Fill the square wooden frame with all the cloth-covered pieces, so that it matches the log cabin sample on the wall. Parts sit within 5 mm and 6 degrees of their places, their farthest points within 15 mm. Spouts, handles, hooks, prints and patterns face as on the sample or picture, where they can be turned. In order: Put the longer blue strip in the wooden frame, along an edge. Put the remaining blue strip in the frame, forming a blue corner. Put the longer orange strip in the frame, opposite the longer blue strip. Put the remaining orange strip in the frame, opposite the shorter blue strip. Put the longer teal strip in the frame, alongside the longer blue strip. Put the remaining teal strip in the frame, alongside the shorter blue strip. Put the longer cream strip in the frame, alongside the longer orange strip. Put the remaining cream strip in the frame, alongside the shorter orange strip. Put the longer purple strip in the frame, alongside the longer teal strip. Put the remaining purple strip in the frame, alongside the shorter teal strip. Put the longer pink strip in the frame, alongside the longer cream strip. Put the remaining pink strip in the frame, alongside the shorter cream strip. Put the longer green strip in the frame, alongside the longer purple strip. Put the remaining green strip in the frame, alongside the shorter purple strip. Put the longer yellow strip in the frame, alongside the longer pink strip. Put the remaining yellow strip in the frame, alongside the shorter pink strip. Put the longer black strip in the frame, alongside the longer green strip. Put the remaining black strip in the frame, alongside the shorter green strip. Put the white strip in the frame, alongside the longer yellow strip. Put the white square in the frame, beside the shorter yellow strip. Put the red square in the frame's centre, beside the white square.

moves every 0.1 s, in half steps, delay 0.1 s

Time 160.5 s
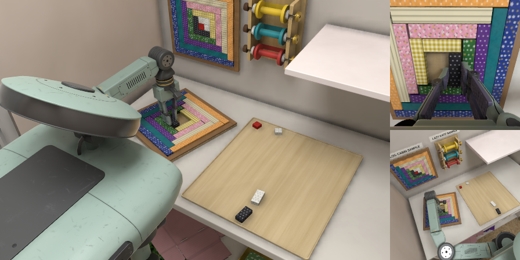C539 R464724547500600499420500440024e400678485

R497502495
hold
hold
hold
R500502500500500500511
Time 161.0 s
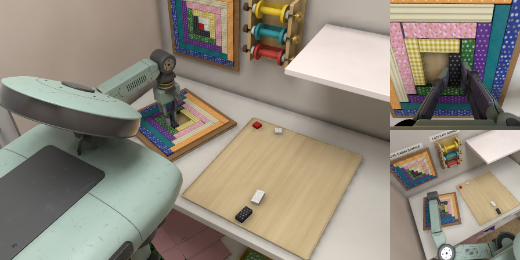C539 R463724546500600500420500440024e399678484

hold
hold
hold
hold
